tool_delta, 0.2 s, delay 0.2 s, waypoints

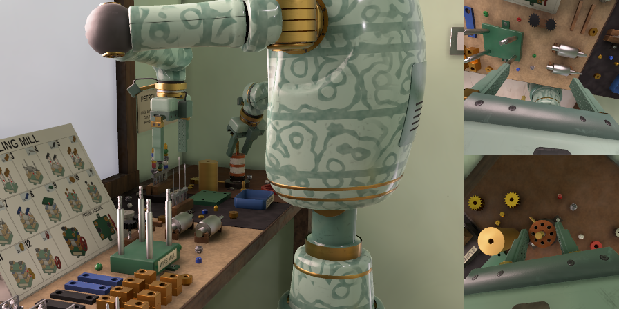R 19 379 2041, -29 87 40, 81 0 59, 48. L -134 270 1459, -1 100 0, 35 1 93, 110. Base. Camera 491, 0 19 98, 100 -1 0

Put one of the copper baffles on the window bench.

R520500465500499501494 L500500500499499500500 B500501500
